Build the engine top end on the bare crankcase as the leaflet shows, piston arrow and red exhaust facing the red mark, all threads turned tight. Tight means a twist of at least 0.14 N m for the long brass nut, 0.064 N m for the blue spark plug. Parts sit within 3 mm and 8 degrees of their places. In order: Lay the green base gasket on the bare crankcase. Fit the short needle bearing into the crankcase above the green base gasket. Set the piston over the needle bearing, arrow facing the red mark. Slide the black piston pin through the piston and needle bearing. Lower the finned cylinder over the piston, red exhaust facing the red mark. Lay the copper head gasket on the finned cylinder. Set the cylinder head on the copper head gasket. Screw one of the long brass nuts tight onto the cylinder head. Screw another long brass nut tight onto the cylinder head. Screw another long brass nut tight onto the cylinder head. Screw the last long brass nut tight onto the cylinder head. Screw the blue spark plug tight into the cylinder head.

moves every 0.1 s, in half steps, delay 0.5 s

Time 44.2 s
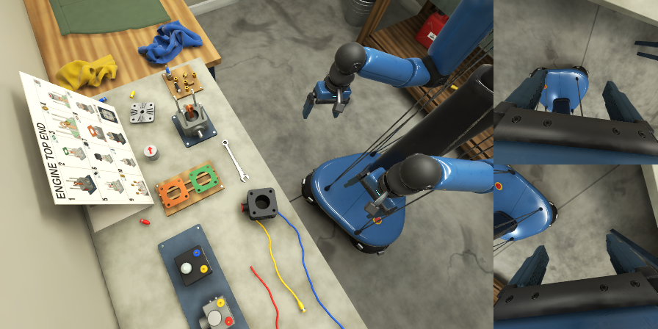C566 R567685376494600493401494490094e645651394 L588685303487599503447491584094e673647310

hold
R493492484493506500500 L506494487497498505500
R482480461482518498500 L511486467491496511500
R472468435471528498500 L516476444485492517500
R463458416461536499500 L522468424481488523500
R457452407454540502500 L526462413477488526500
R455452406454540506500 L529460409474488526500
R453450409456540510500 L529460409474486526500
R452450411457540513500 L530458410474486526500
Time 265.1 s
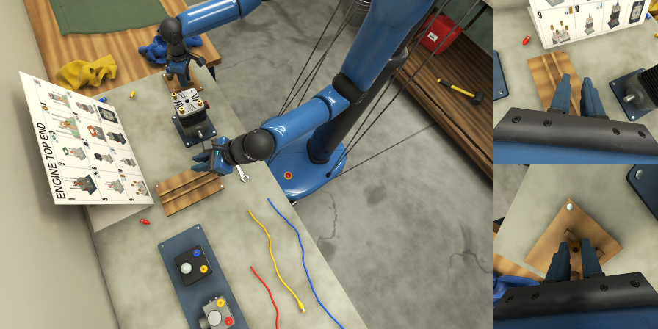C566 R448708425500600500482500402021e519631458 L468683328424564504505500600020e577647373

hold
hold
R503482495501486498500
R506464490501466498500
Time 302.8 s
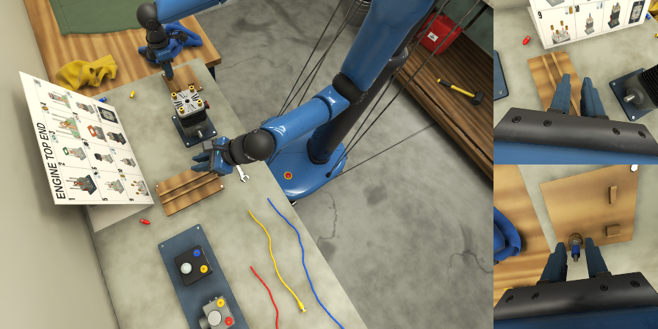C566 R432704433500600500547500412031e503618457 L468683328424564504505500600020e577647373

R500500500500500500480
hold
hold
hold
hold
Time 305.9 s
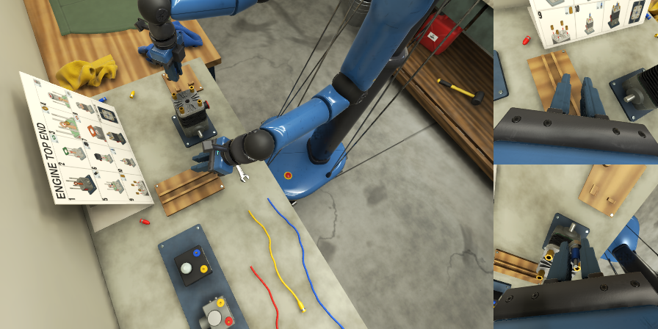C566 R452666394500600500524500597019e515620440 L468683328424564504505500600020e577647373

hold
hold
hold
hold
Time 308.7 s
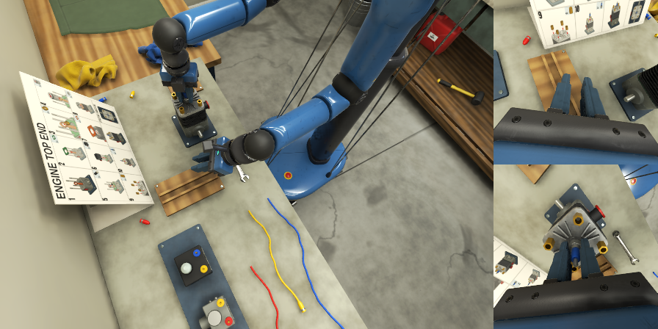C566 R459672379500600500597500476019e517618434 L468683328424564504505500600020e577647373

R502502501500610500500
R502502501501610498500
R502502501500610500500
R502502501500610500500
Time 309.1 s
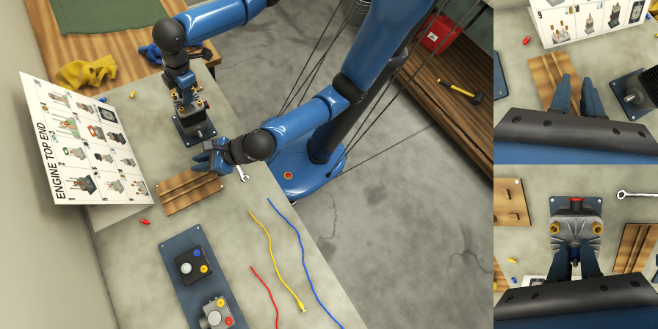C566 R459673379499600500547500412019e517618434 L468683328424564504505500600020e577647373

R502502501500610500500
R502502501500608500500
R503502499498610499500
R503502499498610499500
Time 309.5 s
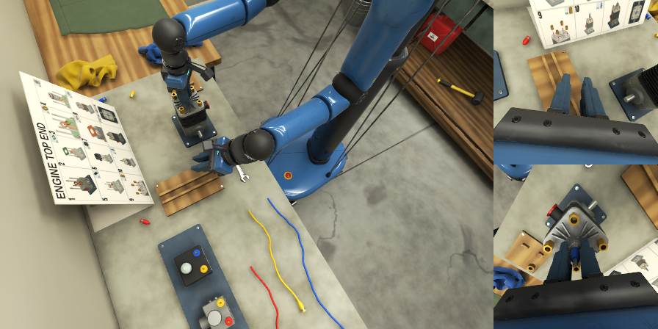C566 R459673380499600500456500410019e517618434 L468683328424564504505500600020e577647373

R503502499500610500500
R503502499500608500500
R501502498498602499500
R501502498500564500500
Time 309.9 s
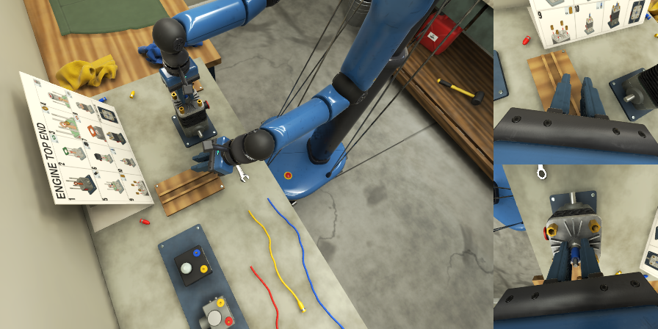C566 R459673380499600500407500463019e517618434 L468683328424564504505500600020e577647373

R500502500500522500500
hold
hold
R500500500500500500500
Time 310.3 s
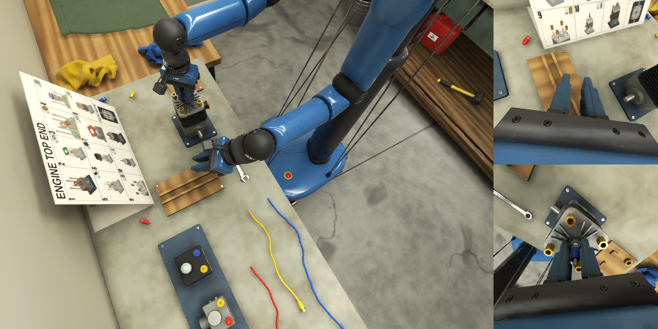C566 R459673380500600500410500543019e518619434 L468683328424564504505500600020e577647373

hold
hold
hold
hold
hold
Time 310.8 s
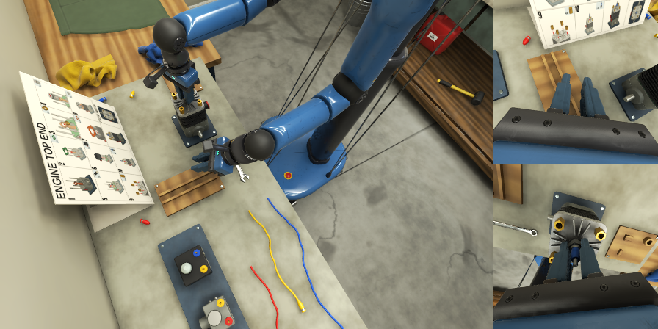C566 R459673380500600500420500560019e518619434 L468683328424564504505500600020e577647373

hold
hold
R500500500500500500510
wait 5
R500498500500490500500
R501498498500450500500
R501500498500412500500
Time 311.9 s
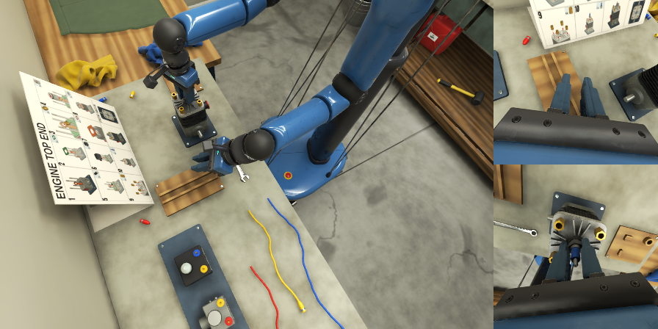C566 R459673380500600500420500560029e518619434 L468683328424564504505500600020e577647373

R499500497500396500500
R498500499500390500500
R500500500500386500500
R502500501500386500500
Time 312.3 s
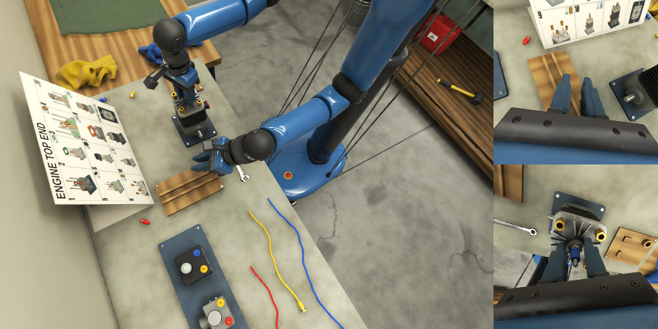C566 R459673379500600500407500537029e518619434 L468683328424564504505500600020e577647373

R502498501500386500500
R500500500500386500500
R500500500500386500500
R500498500500386500500
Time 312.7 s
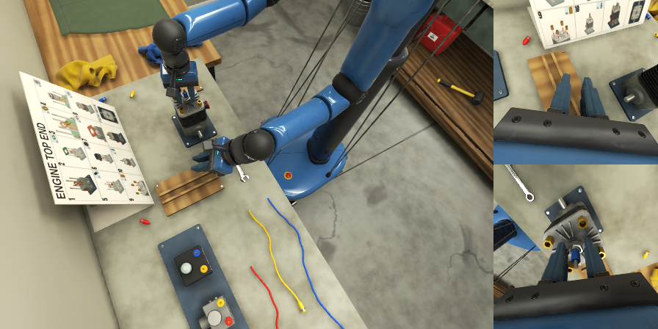C566 R459673379500600500406500465029e517618434 L468683328424564504505500600020e577647373

R500500500500386500500
R500500500500386500500
R500498500500386500500
R500498500500386500500
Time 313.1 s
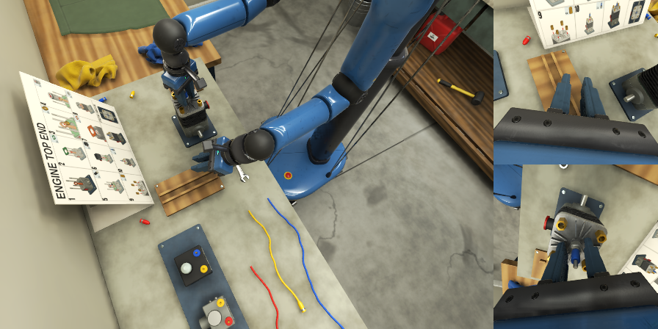C566 R459673379499600500477500403029e518618434 L468683328424564504505500600020e577647373

R502500501500386500500
R502500501500386500500
R500500500500386500500
R500498500500386500500
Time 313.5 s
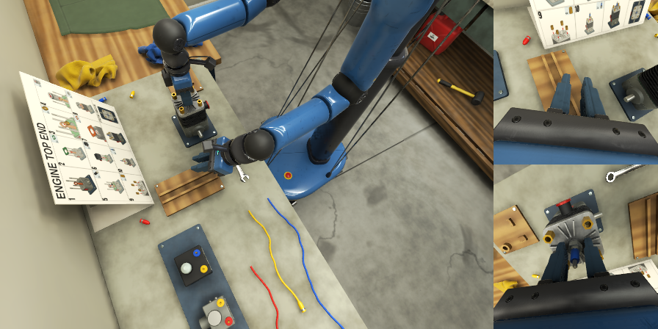C566 R459673379500600500551500414029e518618434 L468683328424564504505500600020e577647373

R500500500500386500500
R500500500500386500500
R500500500500386500500
R502500501499386502500
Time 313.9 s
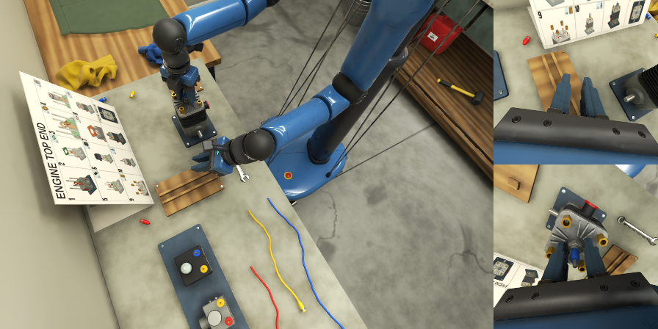C566 R459673379500600500600500494029e517618434 L468683328424564504505500600020e577647373

R502500501499386502500
R502500501500390500500
R500498500500428500500
R500498500500474500500
